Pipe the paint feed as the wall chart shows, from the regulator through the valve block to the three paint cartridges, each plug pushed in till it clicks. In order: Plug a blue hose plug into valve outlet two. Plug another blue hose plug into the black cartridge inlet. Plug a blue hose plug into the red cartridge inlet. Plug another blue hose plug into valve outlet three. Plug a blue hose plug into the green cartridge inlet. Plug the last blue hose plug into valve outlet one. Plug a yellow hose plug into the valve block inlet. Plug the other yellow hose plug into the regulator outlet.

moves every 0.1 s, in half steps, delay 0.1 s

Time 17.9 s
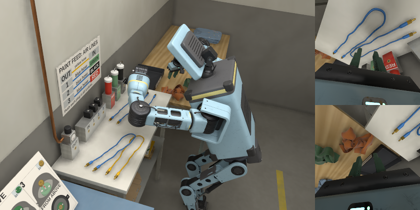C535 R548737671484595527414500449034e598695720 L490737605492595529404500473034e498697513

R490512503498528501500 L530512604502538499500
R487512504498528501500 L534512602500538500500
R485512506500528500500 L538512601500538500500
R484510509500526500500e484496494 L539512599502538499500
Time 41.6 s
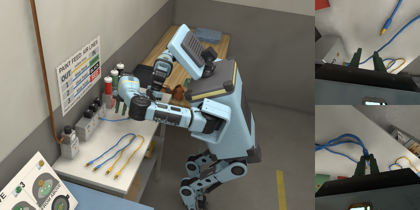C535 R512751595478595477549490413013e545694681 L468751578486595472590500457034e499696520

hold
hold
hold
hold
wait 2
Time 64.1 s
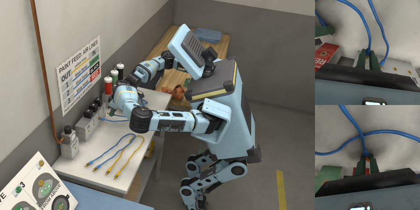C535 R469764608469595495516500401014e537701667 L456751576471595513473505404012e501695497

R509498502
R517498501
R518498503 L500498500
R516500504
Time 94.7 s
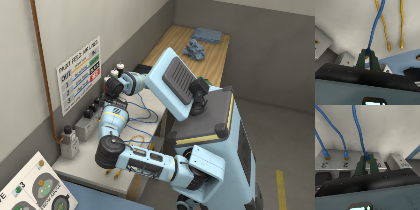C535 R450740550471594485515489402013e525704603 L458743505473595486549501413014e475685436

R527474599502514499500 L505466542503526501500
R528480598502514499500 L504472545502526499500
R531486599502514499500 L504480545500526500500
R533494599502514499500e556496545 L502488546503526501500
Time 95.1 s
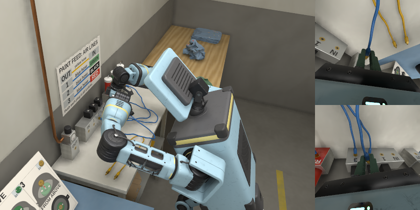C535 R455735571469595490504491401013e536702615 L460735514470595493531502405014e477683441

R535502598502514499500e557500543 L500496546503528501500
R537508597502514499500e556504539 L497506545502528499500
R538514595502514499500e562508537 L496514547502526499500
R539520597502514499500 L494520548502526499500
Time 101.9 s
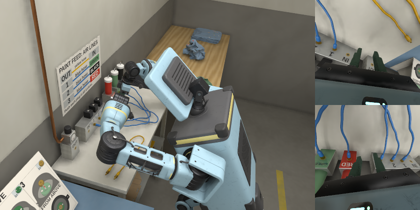C535 R467739589469595492517497402034e549705625 L458738514467595500511504401034e476685435

R496500392500470500500e456496472 L530500422499474498500
R498500392500472500500e452492467 L528500422499474498500e505492442
R498502392502472499500e451494463 L528502422497474499500e508486445
R500502391500470500500 L527502425498474501500
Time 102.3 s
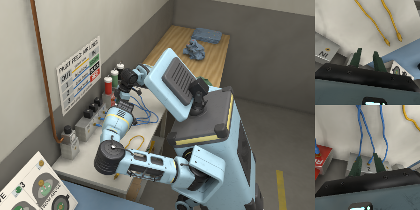C535 R466739568472595486536497407034e542704620 L464739499469595495527504404034e476684425

R501506395500470500500 L527506425497476499500
R500504393500470500500 L525504427499476498500
R501506391500470500500 L525504427499474498500
R502508393500470500500e453496443 L524506428497474499500
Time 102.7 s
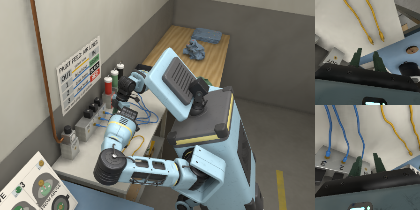C535 R466740542476595480558498419034e528705607 L471739481471595488547503412034e479684410

R505508394501472502500 L524506428497476499500
R505508394501472502500 L524506428498476501500
R505508394500472500500 L522508428500476500500
R506510393502470499500 L520510429499476498500e528504441
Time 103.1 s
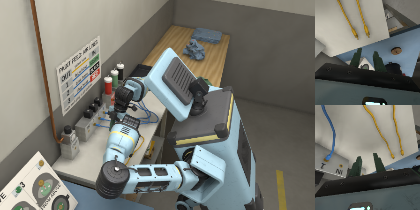C535 R467742519480595476575499433034e519705592 L476741466474595482562502422034e484686397

R508510393501470502500 L520510431499476498500e530506442
R508510397501472502500 L521508433499476498500
R509512401501474502500e473500420 L519508433497478499500
R507518414500478500500e480502431 L514506445498482501500
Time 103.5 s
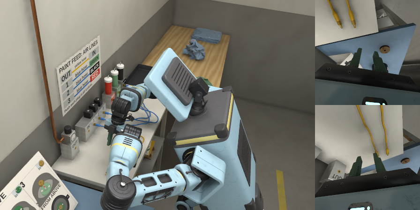C535 R469744496485595473587500451034e512705575 L481743451480595477575501434034e491688385

R502530441500484500500e490512453 L510504463500486500500
R501534464498490501500 L506502479
R500528481 L501502491499496498500
R500520492 L501502496
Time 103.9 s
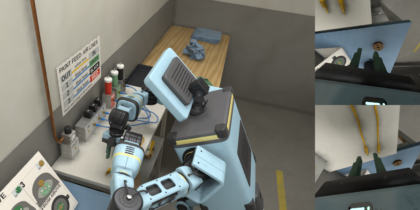C535 R470750484488595471592500461034e510708567 L483744443482595476581500441034e494690380

hold
hold
hold
hold
hold
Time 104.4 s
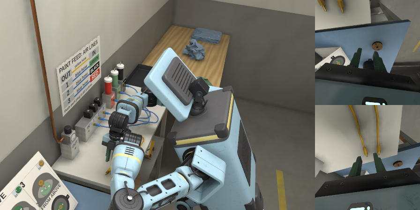C535 R470752483488595471592500461034e510709567 L483744443482595475581500441034e494690379

R494516495
R489534491
R486544488
R486542490
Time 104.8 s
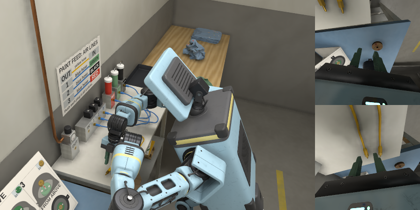C535 R468757482488595471592500461034e510712565 L483744443482595475581500441034e494690379

R491538492
R494530495
R497522499
R498514501
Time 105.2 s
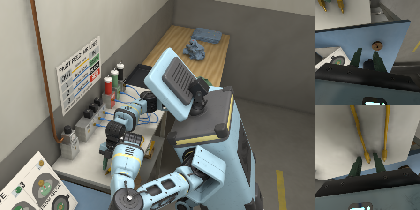C535 R467764480488595471592500461034e510715563 L483744443482595475581500441034e494690379

hold
hold
R500508500
R500508500503500501500
hold
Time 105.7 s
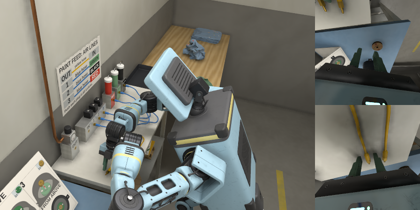C535 R467764480488595471592499461034e510716563 L483744443482595475581500441034e494690379

R500508500500500500466
R500504500500500500500
R496500501
hold
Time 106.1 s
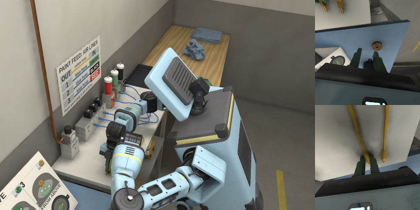C535 R467764480488595471592500461013e510716563 L483744443482595475581500441034e494690379

hold
hold
R501498502 L501500502
R499484503 L497502518500496500500
R496470508500502500500 L495504537500494500500
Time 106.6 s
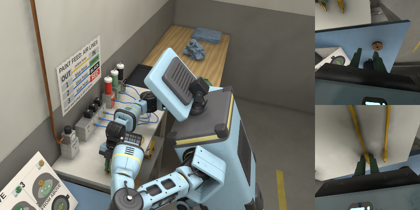C535 R467764481488595472592500461013e510716563 L483744443482595475581500442034e494690380

R489466526499512498500e502478520 L492506555500492500500
R481470548497522497500e506480538 L491506566500488500500
R470478572497532497500e510488551 L490508576501486502500
R463484589496538495500e512492559 L490508583501486502500e462476592
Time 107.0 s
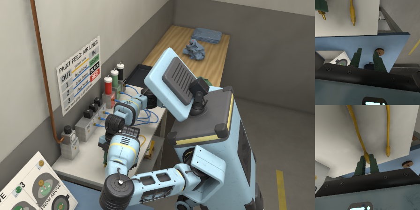C535 R463757488486595472587498450013e510712567 L481745456484595474586500448034e486688391

R461488596496542495500e515494560 L490510581500486500500e472470591
R462488594496542495500e517496553 L490510574500488500500e479478582
R465488584496538495500e516496545 L492512561500490500500
R470490572497532497500e513496536 L493518544502492499500
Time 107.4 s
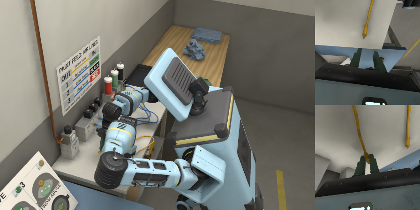C535 R455754508481595474568494427013e513711580 L478747473487595472590500457034e480683410

R477494555497526497500e511496528 L495520523
R483494541497518499500 L499518509501498502500
R491496524500510500500 L499510503
L500504500500500500500
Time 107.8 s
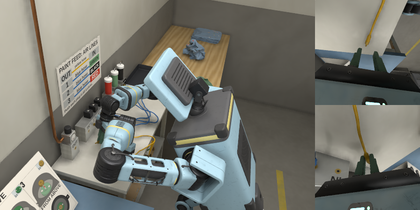C535 R450753519478595476554491416013e516710586 L478751477487595471592500460034e477684418

hold
hold
L499516504500504500500
L501534510500508500500
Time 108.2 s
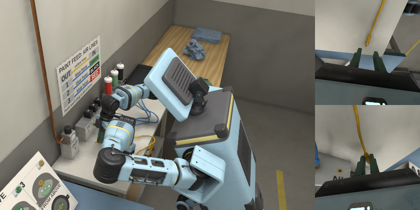C535 R450753519478595476553491416013e516710586 L478751477487595472592500460034e477685418

L501544510500510500500
L501542510502510499500
L500538508
L501530504500504500500
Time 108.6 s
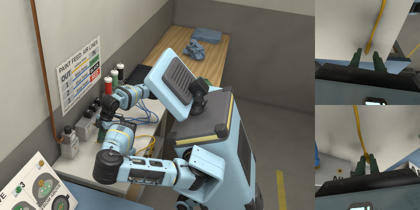C535 R450753519478595476553491416013e516710586 L478761480486595473589500454034e476689420

L501520502
L500510500
L500504500
hold
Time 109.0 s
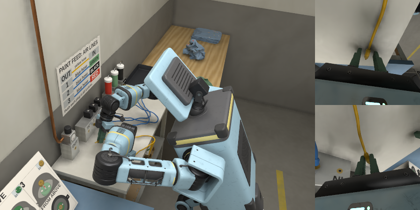C535 R450753519478595476553491416013e516710586 L478764480485595473588500452034e475692421

hold
L500502500500500500466
L500500500
hold
hold
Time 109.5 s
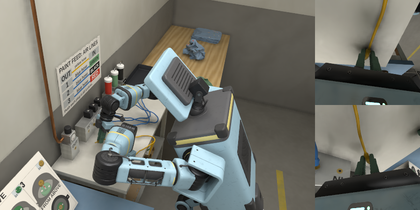C535 R450753519478595476553491416013e516710586 L478764480485595473588500452013e475692421

L499498498
L499496498
R500498500 L498478501
R501494502500502500500 L496458501500504500500e507470496
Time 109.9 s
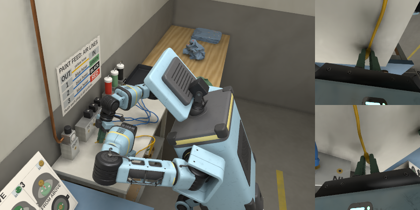C535 R450753519478595476553491416013e516710586 L478762480485595473588500452013e475691421

R502482508500508500500 L488436502500512500500
R504468513500514500500 L478426503500522500500
R506450519500524500500 L463422507500536500500
R507438521502530499500 L450426514500548500500
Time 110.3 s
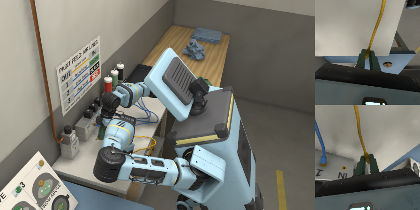C535 R451746522476595479544491411013e517706588 L473747481481595477579501438013e478683418

R507438523502532499500 L445434517501552502500
R509450522502534499500 L445446519501554502500
R508466520502534499500 L446462523500554500500e505490490
R507478517503532501500 L447478525502554499500e503496491
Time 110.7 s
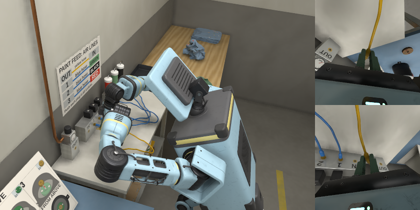C535 R453735527472595487520492402013e518699590 L461735485472595487549502413013e479680415

R507498515503532501500 L450496526503554501500
R504514513500534500500e504492505 L452512528503554501500
R504530511500534500500e501500502 L453530531502554499500
R501540510502532499500 L454542533502554499500
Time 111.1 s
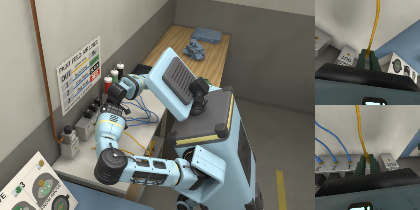C535 R454736529469595494498493400013e518698591 L451736490469595499515503401013e479682414

R500554508502532499500 L458554534502552499500
R496556508502530499500 L458556534504548499500
R482548508500520500500 L457548530502534499500
R468534510500510500500 L457534522502518499500
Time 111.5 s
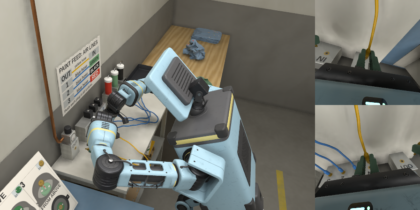C535 R453747531469595503476495403013e517702590 L441747496471595511479505402013e476690415

R468522510 L463522516500508500500
R475514508 L474512510e496502514
R489504504501500502500 L489506504
hold
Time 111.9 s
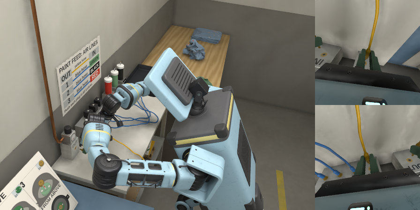C535 R447752533469595503473495404013e516705587 L434752499472595513473505404013e475694419

R500498500
L500500500
hold
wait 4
R477502507 L485498505
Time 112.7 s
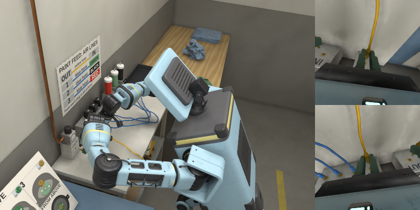C535 R447752533469595504473495404013e516705587 L434752499471595513474505404013e475694419

R456502514500502500500 L471496507
R459502511 L471498507
R475500506 L478500505
R485500505500500500500 L485498505
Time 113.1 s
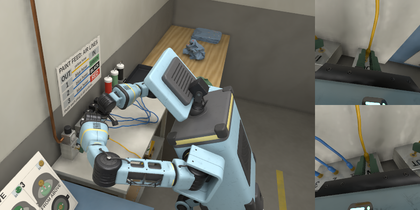C535 R440752535469595504472495404013e514706583 L429751500472595513474505404013e474695422

R487500504 L487498506
R482500503499500498500 L480498504500500500500
R480500504499500498500 L478496505502500499500
R478498505499500498500 L477496507502500499500
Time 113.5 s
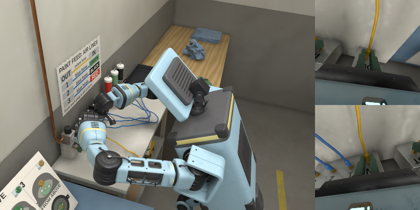C535 R438752536471596503472495404013e513706580 L427751501474596512473505404013e474696425

R475500506 L473498508
R475502506500500508500e500492500 L471500507502500508500
R475504508503500516500 L471502507505500515500
R475504508503498518500 L471502507508500520500
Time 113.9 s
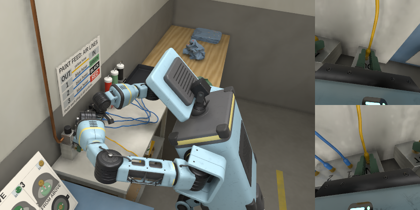C535 R437752536473596504472496404013e513705579 L427751501475596511473505404013e474696426

R483504505503498516500 L475502506508500518500e502496485
R483504505502500514500 L482502503504500511500e502492493
hold
hold
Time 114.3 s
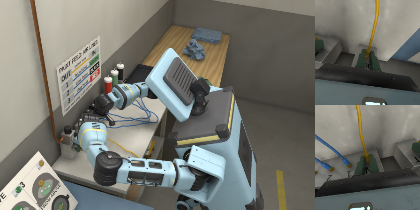C535 R436752536464593505473495404013e514705582 L426752501467593514473505404013e474695424

hold
R494502502499500498500 L492498502501500497500
R502500499498500492500 L502496499500500492500
R504500499498500492500 L504496499
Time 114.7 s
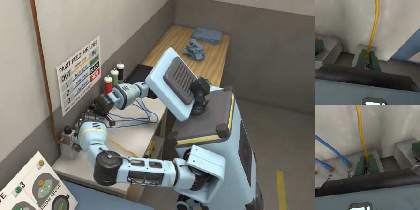C535 R436752536466594505473495404013e514705582 L426752501469594514473505404013e474695424

hold
L504496499500500500500
hold
R504500499500500500537 L504498499500500500537
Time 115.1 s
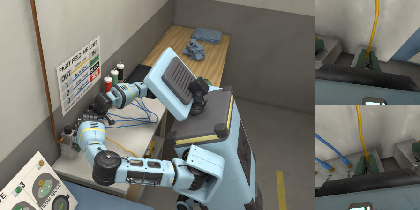C535 R436752536468595504473495404013e514705582 L426751501470594514473506404013e474695424

hold
hold
hold
hold
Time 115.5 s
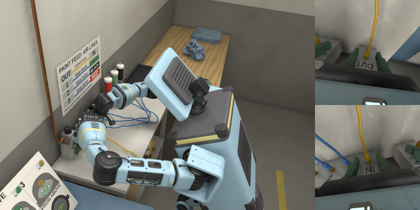C535 R437752536468595504473495404050e514705582 L426751501470594514473506404050e474695423

hold
R500496500 L502496499
R506480498 L505480496
R514462498 L513460494
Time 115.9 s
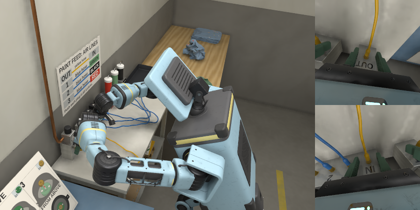C535 R437752536468595504473495404050e514704582 L427751501470594514473506404050e474695423

R527444500 L522442485
R542434506 L532436473
R559436515 L541436456e517464448
R572444524e532468557 L550444440e522468437
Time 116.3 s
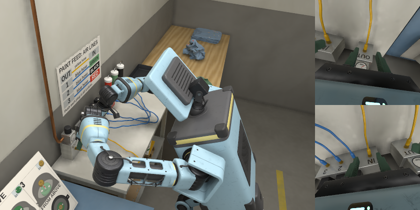C535 R444739537468594504473495404050e516699586 L432738497470594514473506404050e476690419

R580452527 L553452433e525476432
R578456528 L550458432e527482433
R568464525 L542464441497498499500
R555472521 L534472454
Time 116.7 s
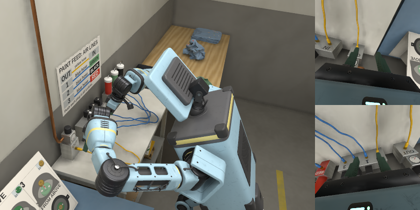C535 R460729542467594504473495404050e523693598 L443728483470594514473506404050e481684404

R538480515 L523480468
R524488509 L516488478
R512494505 L507494489
hold
